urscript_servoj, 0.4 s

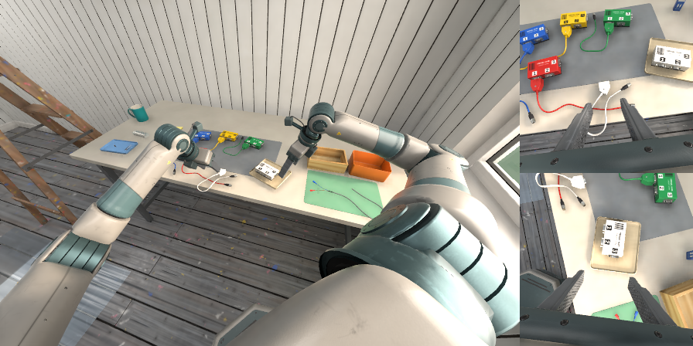R joints 17 73 -11 128 -106 89 24, 484 -440 920, 29 8 -95, 28 -96 1, 88. L joints 62 0 -59 85 -133 86 18, 676 -177 912, 32 -38 -86, -77 -64 0, 56. Torso joints 684. Camera 121 -49 1411, 58 -40 -71, -56 -83 0
servoj([0.2972, 1.2809, -0.1882, 2.2362, -1.8542, 1.5537, 0.4104]) # right
rq_move(79) # right
servoj([1.0884, -0.0030, -1.0332, 1.4857, -2.3292, 1.4966, 0.3094]) # left
rq_move(143) # left
set_torso([0.684])

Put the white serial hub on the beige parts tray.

servoj([0.2946, 1.2886, -0.1824, 2.2397, -1.8398, 1.5540, 0.4117]) # right
